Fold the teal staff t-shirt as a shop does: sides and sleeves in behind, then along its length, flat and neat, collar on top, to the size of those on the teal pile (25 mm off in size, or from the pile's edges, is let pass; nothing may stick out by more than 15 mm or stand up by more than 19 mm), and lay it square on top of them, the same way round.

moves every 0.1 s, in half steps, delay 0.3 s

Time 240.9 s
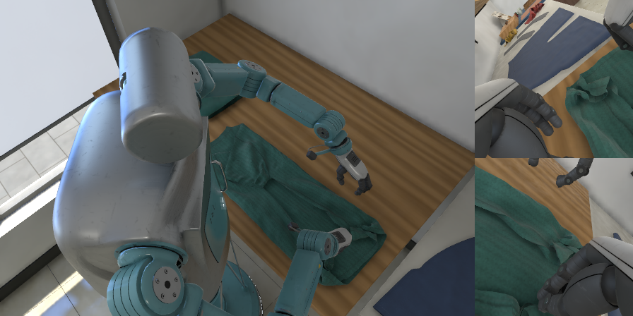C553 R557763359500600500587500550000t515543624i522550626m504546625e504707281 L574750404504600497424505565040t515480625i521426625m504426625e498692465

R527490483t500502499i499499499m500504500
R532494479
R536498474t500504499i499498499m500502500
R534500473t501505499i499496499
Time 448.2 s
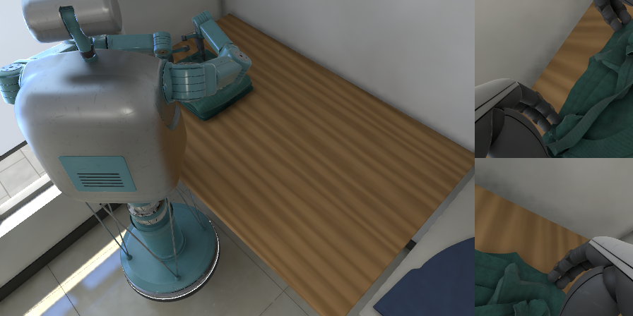C553 R447759586501600493476507597056t515511624i521582625m504582626e487710502 L416759557503600493541493409054t515488625i521418625m504418625e355698517

R500508498 L500508500t500501500
L500504500500500502500
hold
Rt501499500
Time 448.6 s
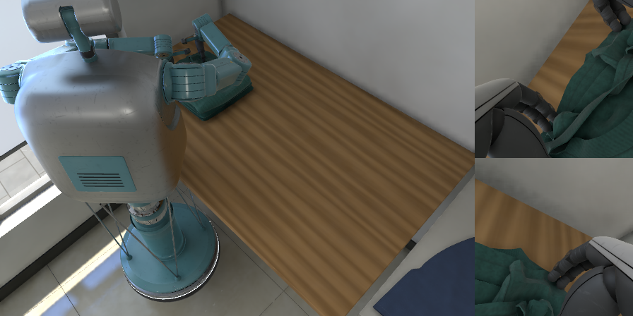C553 R447761585501600493476507597056t515512624i521582625m504582626e487711501 L416761557504600493541493409054t515488625i521418625m504418625e355699516

Ri501501500
Rm500500499
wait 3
Lt501500499m501500500
hold
Ri499500500
Rm500500501
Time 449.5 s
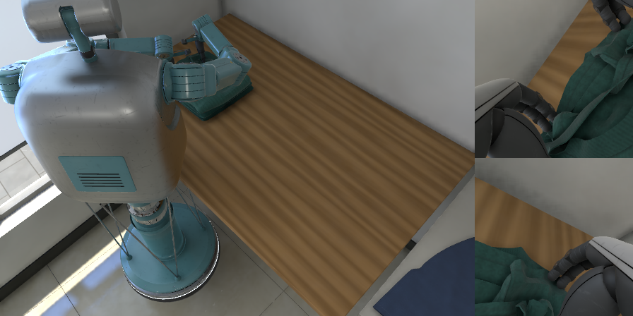C553 R447762585502600493476508597056t515511624i521583625m504582625e486711501 L416762557503600493541493409055t515488624i521418625m505418625e355699516

hold
hold
Lt500500501m499500500
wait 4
Lt499500500
Rt500500501
hold
hold
hold
Rt500499500
hold
Rt500500499i500498500m500499499
Rt500507499i500494500m500496499 Lt500501500
Rt501515498i500489499m500494499
Rt501512499m500494500
Rt501507499m500495500 Lt501500500
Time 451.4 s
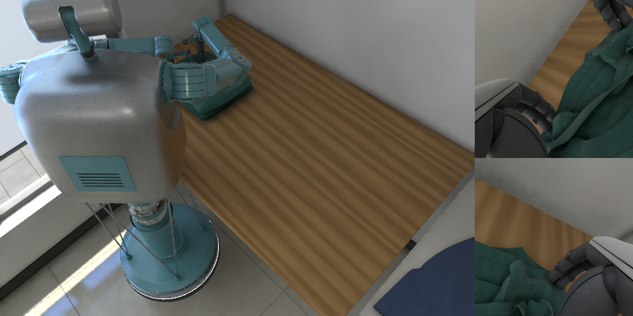C553 R447762585502600493476508597055t515512625i521582625m504582625e486711501 L416762557503600494541493409055t515488624i521418625m504418625e355699516

Ri500498500m500496500
Rt500501500m500497500
Rt500500501 Lm501499501
Rt500499501
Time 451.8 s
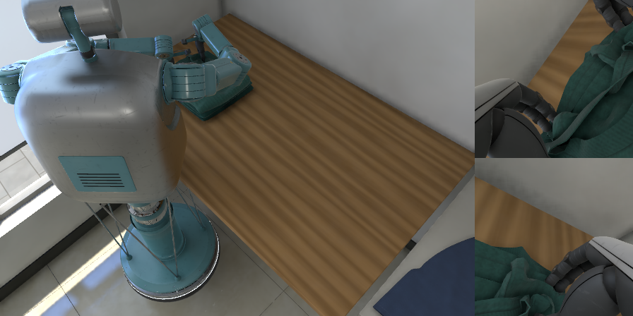C553 R447762585502600493476508597037t515521624i521572624m504575625e487711501 L416762557503600494541493409055t515488624i521418625m504418625e355699516

Rm500499500
R498504500i500500501m500498501 L500504500
hold
R500506500m500499500 L500506500m499500500
R500508500t500502500i500499500m500499500 L500506502m499500499
Rm500499500 L500506502
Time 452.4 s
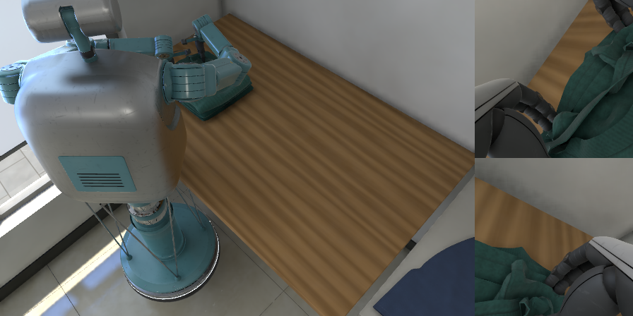C553 R447762585502600493476507597038t515519625i521572625m504572626e486712501 L416762557503600494541493409055t515488624i521418625m505418626e355700516

hold
Rm500499500
Rm500499500
hold
Ri501499500
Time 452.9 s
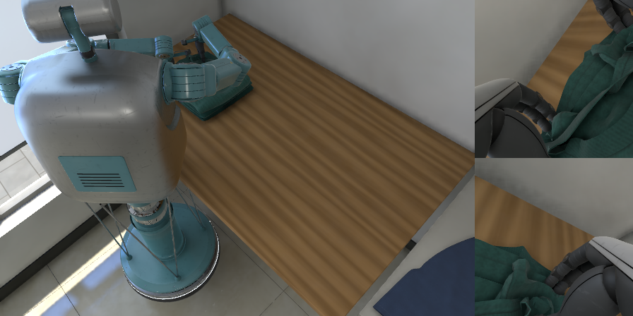C553 R447762585502600493476507597035t515520624i521570625m504571625e486712501 L416762557503600494541493409055t515488624i521419625m504418625e355700516

Rt501504499i500497499m500498499 L500504500t500497500i500503500m500502500
R500504504t501514497i500491498m500495498 L500504502500502500500t500492500i500508500m500508500
R499504506t502525493i499485496m500491497 L498504504498504498500t500488500i500512500m500512500
R497502508498500498500t503531490i499481495m500489497 L497504506498504498500t500488500i500511500m500511500
R499502508t503526491i500485495m500490498 L495502507498504500500i500505500m500504500
R499502508i500488496m500492498 L495502507500506500500t500496500i500504500m500504501
R499504508t502512496i500490497m500495499 L497504506500506500500t500495500
R497502510498500500500t501507499i500493499m500496500 L497504506498504500500t501489497i500509498m500504499
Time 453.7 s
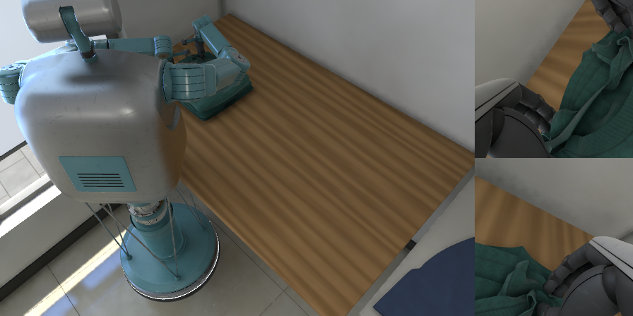C553 R447763586502600491476509597005t516540620i520558623m504561623e484711502 L415763558503600492539492408034t515479625i521430626m504430625e354700516

R497502510t500503500i500496499m500498500 L497504506498504500500t502475493i499517495m500508497
R499502510498500500500t500501501i500497500m500498501 L495502509498506498500t502473492i499518495m500509497
R499502508t500500501i500498500 L495502509t501485496i500509498m500505499
R499502508498500498500t500499501i500500501 L495502509500504500500t500497499i500502500
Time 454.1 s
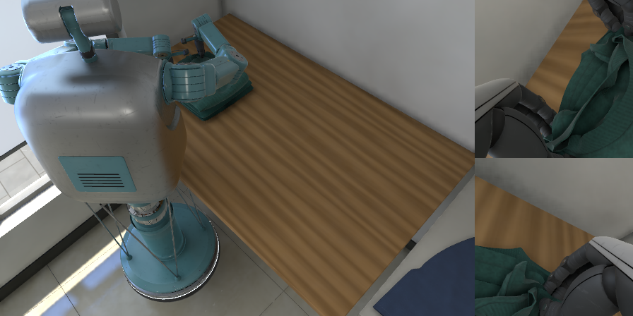C553 R446763587502600490476510597005t516539621i521558624m504560624e482710504 L415763559503600491536491407025t516474624i521435625m504433625e353700517

R499502508 L497502506500504500500t499501501i500501500m500500501
Rt500500501 L498502504500504500500t499502501
Lt499503501i500499500m500499501
Rt500500501 Lt499503501i500499501m500500501
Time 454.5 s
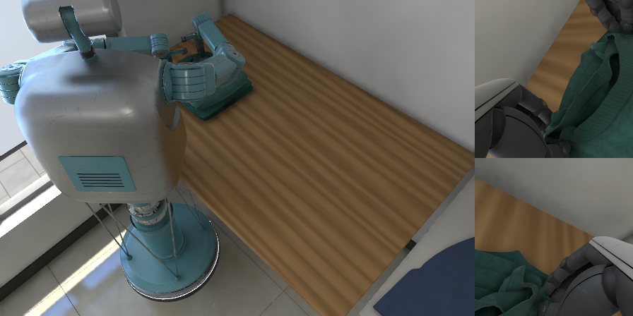C553 R446763589503599489476512596008t515535623i521558625m504558625e480709505 L414763560503600491532490406007t517462622i521443623m504439623e352699517

Rt500501500 Lt499503501m500499501
Li500499501
Lt499502501i500499501
Rm500499501
hold
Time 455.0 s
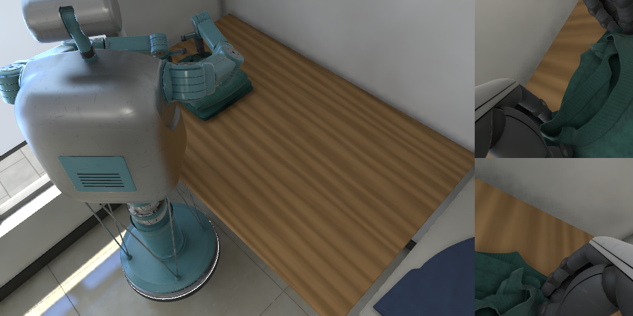C553 R446763589503599489476511596009t515534625i521557625m504557625e480709506 L414763560503600491531490406012t516468624i521442625m504439625e352699517

hold
R500504500
hold
R500502502t500498500i500503501m500503500 L498500502t499504501i500496501m500497501
R499502506502500502500t500491500i500510501m500511500 L499500506t499510501i500488501m500490501
R499502506t500486500i500516501m500517500 L497500508502498500500t499516501i500482501m500484501
R499502506504498502500t500487500i500515500m500515500 L497500508t500515500i500483500m500485500
R499500506t500489500i500513500 L497500506502498502500t500513499i500488499m500488499
R498502504t500492499i500509499 L499500506502498502500t500510499i500492499m500496500
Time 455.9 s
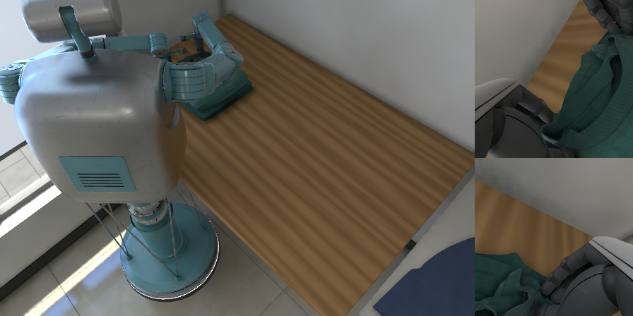C553 R446763590502599490476510596029t515525625i521568626m504569625e480709506 L413763562503600491532491406034t515477625i521429626m504428626e352699517

R498500504502500500500t500494499 L499500506502498502500i501495499
R499500506504500502500i500500499 L497500508502498502500
R499500506504500502500t500498500i500501500 L497500508504498500500i500501500
R499502506t500508500i500496500m500498499 L499500508504498500500t500501500i500502501
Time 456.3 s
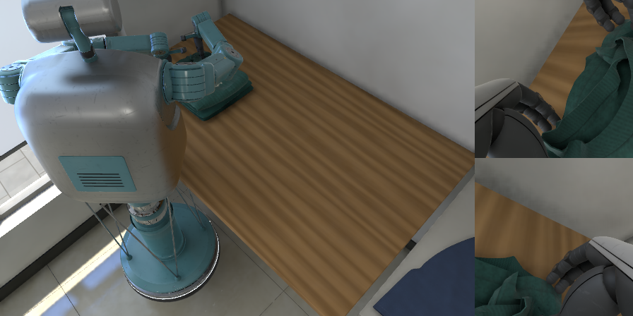C553 R445762591502600492475509596046t515516624i521579625m504575625e479709506 L413762563502600493534492406053t515488624i521420625m504421625e352699517

R498500504504500500500t501519498i500490500m500494499 L499500506502498502500t500499501
R499500506t502529494i499483498m500491498 L499500506502498502500t500498501
Rt502527493i499485497m500491498 Lt500497501
Rt501514497i500492498 L498500504t500496500
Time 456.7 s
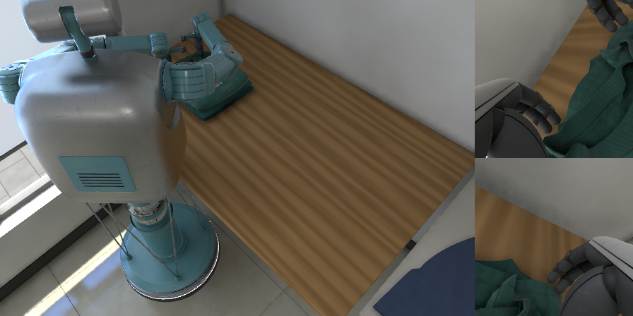C553 R445762592502600494475506597033t515524623i521572625m504572625e479709506 L412762564502600495535494406053t515489624i521421626m504421626e353699517

Rt500500501i500499500m500496500 Lt500496500
Rt499492504i501503502m500499501 Lt500496500
Rt499492504i500504502 Lt500496500
Rt499494502m500499501
